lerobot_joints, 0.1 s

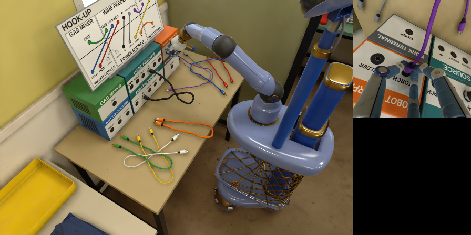R joints -30 43 -62 90 -114 -44 42, 689 -98 1008, 57 -6 -82, 10 100 0, 9, tips 0 -18 149, 6 8 146, -4 8 146. Torso joints 500. Base. Camera -33 956 1911, 36 -53 -76, -85 -52 -4
{"j1.pos": -30.0, "j2.pos": 43.3, "j3.pos": -61.7, "j4.pos": 90.0, "j5.pos": -114.0, "j6.pos": -43.9, "j7.pos": 42.3, "grip.pos": 6, "thumb_x.pos": 0.0, "thumb_y.pos": -18.3, "thumb_z.pos": 148.9, "index_x.pos": 5.8, "index_y.pos": 7.9, "index_z.pos": 145.7, "middle_x.pos": -4.2, "middle_y.pos": 8.4, "middle_z.pos": 146.0, "t1.pos": 500.0, "forward.pos": 0.0, "left.pos": 0.0, "turn_left.pos": 0.0}

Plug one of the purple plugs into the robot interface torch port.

{"j1.pos": -29.8, "j2.pos": 44.2, "j3.pos": -61.7, "j4.pos": 88.9, "j5.pos": -114.0, "j6.pos": -44.1, "j7.pos": 43.5, "grip.pos": 29, "thumb_x.pos": 0.0, "thumb_y.pos": 20.1, "thumb_z.pos": 123.8, "index_x.pos": -25.9, "index_y.pos": -19.6, "index_z.pos": 109.6, "middle_x.pos": 27.7, "middle_y.pos": -16.6, "middle_z.pos": 109.7, "t1.pos": 500.0, "forward.pos": 0.1, "left.pos": 0.0, "turn_left.pos": 0.0}
